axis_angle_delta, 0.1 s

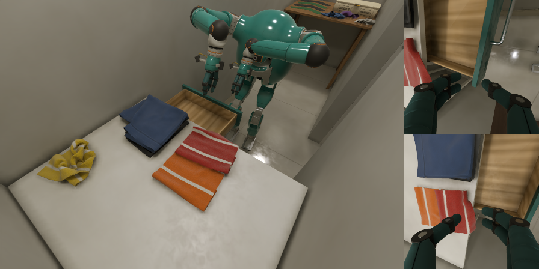R 671 -67 998, 29 1 -96, -95 -8 -29, 36, tips 0 -27 145, 12 26 146, -12 26 146. L 441 -5 874, 45 -1 -90, -90 0 -45, 36, tips 0 27 146, 12 -26 147, -12 -26 147. Base. Camera 1276 247 1490, -57 -31 -76, -51 86 2

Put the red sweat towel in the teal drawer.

right position: -0.6 0.5 -1.7; rotation: 0.07 0.99 0.14 2.1; gripper: 3.7; thumb: 0.0 0.0 0.0; index: 0.0 0.0 0.0; middle: 0.0 0.0 0.0
left position: 3.0 2.9 1.0; rotation: 0.02 0.95 0.30 4.1; gripper: 3.6; thumb: 0.0 0.0 0.0; index: 0.0 0.0 0.0; middle: 0.0 0.0 0.0
base: 0.0 0.0 0.0
